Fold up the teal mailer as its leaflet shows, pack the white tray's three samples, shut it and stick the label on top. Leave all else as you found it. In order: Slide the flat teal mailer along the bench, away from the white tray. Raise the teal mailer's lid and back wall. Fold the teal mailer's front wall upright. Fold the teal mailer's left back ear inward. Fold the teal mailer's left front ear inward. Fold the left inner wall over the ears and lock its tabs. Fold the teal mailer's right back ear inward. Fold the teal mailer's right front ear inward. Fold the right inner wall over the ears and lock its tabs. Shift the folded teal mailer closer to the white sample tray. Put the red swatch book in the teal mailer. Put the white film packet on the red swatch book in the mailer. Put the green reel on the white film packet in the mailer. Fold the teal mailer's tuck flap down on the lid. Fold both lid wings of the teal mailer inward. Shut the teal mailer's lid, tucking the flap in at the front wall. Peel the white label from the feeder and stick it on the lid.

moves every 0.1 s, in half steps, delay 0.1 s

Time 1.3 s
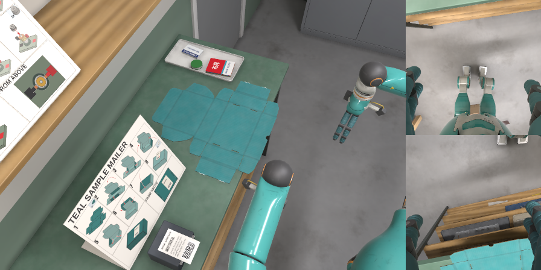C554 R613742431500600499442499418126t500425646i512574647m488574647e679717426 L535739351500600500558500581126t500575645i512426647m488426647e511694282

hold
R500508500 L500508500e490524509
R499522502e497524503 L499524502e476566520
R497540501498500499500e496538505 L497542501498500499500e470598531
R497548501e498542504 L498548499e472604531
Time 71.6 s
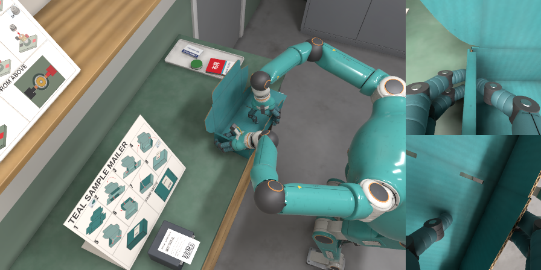C554 R553789471519598497598481489053t500464645i512534646m488535647e599739521 L506788448431559542555504584006t500510645i512486646m488487647e536723357

Ri500489498
hold
Rt500493501
hold
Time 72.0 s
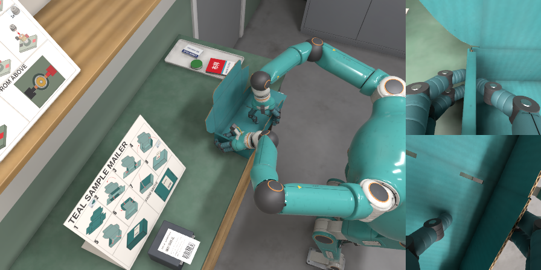C554 R553789471519598497598481489053t500464645i512534646m488535647e599739521 L506788448431559542554504584006t500510645i512486646m488487647e536723357

hold
Rt500493502i500490498
Rt500490502i500493499m500503500 Lt500496498
R498528506501510492500 L499532493497498507500t500498500i500501500m500502500
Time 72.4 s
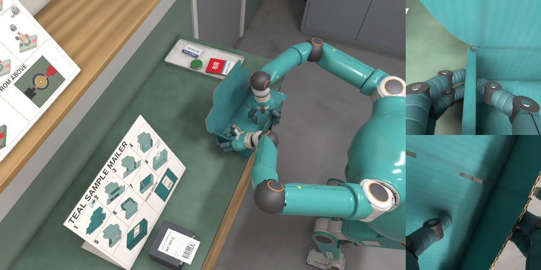C554 R553789471519598497597481489053t500464645i512534646m488535647e599740521 L506788448431559542554504584006t500510645i512486646m488487647e536723357

R497528503501522492500t500489502i500494499 L499524491490498502500t500501500i500499500m500499500
R497528501499528491500i500495499 L501514492486498498500t500502500i500498500m500498500e503486512
R500526500499530491500t500487502i500496499m500501500 L503502493485498494500t500503500i500496500m500496500
R502508501499522491500i500498500 L504494495483496493500t500503499i500495500m500495500
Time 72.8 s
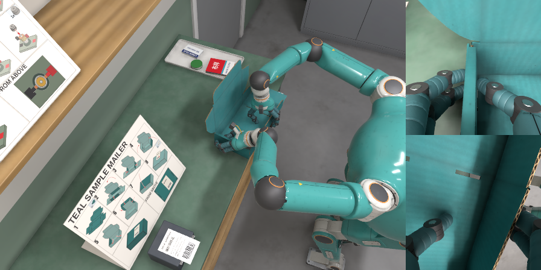C554 R552789470519598494595481475053t500465645i512532646m488537647e599740521 L507790447434566536554509584010t500513646i512485646m488487647e537721359

R506484502t500487502i500501500 L505488498482496490500t500512500i500489501m500490500
R509452515t500488501i500506501e507466503 L509490499484498487500t500522499i500481501m500483500
R515420526501498498500t500499500i500507501e524438510 L515494500485498485500t500519500i500485501
R515418546501484507500t500506499e537430520 L520496500485496483500t500511500i500492500
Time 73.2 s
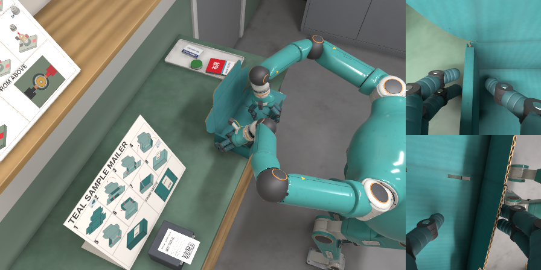C554 R554782471521597493592478469066t500452647i512534646m488538647e600737521 L508788446439575526553515583038t500528646i512472647m488474647e538716362

R511436566502468516500t500508499e547440528 L520498500484496482500
R504458582505448524500t500506499 L518498499484496482500
R500476591506434531500 L517498501483496484500t500499500
R500488598507428535500t500502500 L513508501489496489500
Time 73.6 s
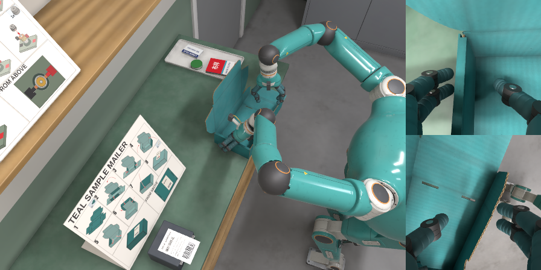C554 R555770489505600501600495503061t500460646i512538647m488538647e613725530 L513787446449585513553519583050t500535646i512467647m488468647e540713368

R499492600507426535500 L506518500496498494500
R497490599509424536500 L501526498
R497490599509424536500 L498524499
R497490601507424535500 L497524497
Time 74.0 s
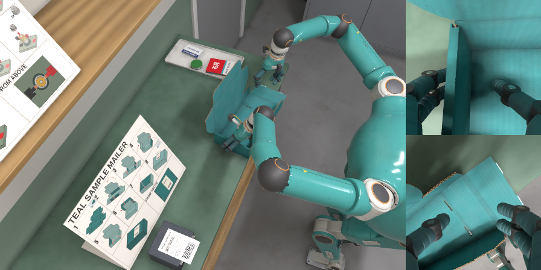C554 R554767507481598501586516549060t500461646i512538647m488538647e627727540 L514789446451587512553518583048t500532645i512467647m488467647e539714369

R497492601507424535500 L497524497t500503501
R496494570507448525500
R496498529504478510500 Lt500505502
Lt500506502
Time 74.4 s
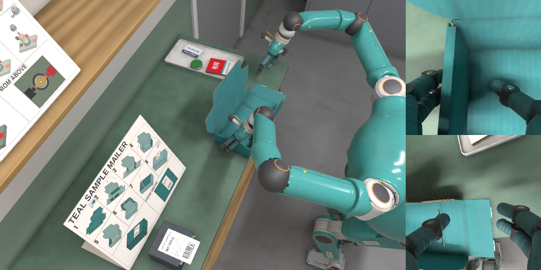C554 R553766524463592493552527581059t500461646i512538647m488538647e645731547 L514790447452587513553517583046t500530644i512467647m488467647e539714368

R496502498 Lt500507503
Lt500507503
L496522494t500508503
R488512508
R463536526500498500500 Lt500509502
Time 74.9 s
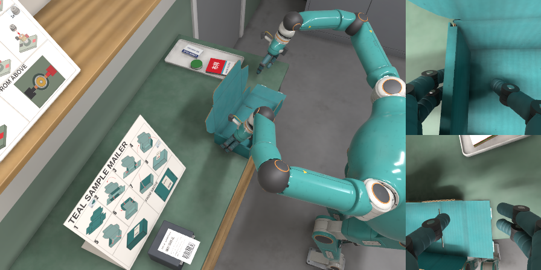C554 R553766524462592493552527581059t500461646i512538647m488538647e645732547 L514789446452587514553517583047t500531645i512467647m488467647e539714368

R442558539500496500500 Lt500509502
R436566538500496500500 Lt500509502
R442564523 Lt500510502
R455562494500498500500
